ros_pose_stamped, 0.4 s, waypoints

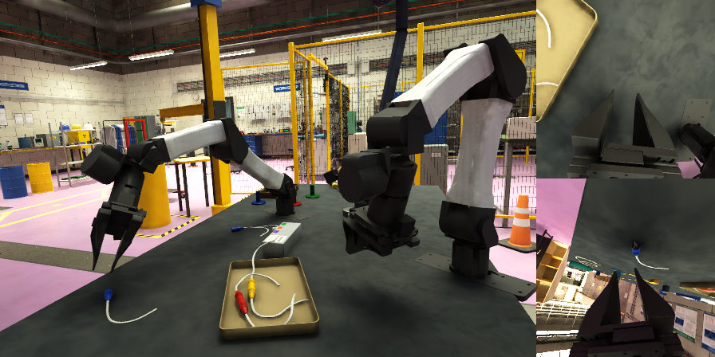R 658 -91 911, 41 61 -67, -90 17 -40, 29. L 250 179 920, -6 -29 -95, -99 14 2, 36. Camera 717 576 1159, -55 -82 -16, -82 57 -6
right_pose: {position: {x: 0.6583, y: -0.0905, z: 0.9112}, orientation: {x: -0.639, y: 0.654, z: 0.082, w: 0.396}}
right_gripper: {position: 0.0287}
left_pose: {position: {x: 0.2498, y: 0.1790, z: 0.9195}, orientation: {x: 0.648, y: -0.746, z: 0.093, w: 0.120}}
left_gripper: {position: 0.0356}

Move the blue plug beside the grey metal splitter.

right_pose: {position: {x: 0.6578, y: -0.0881, z: 0.8877}, orientation: {x: -0.628, y: 0.664, z: 0.081, w: 0.398}}
left_pose: {position: {x: 0.2499, y: 0.1789, z: 0.9196}, orientation: {x: 0.648, y: -0.746, z: 0.093, w: 0.120}}
left_gripper: {position: 0.0355}
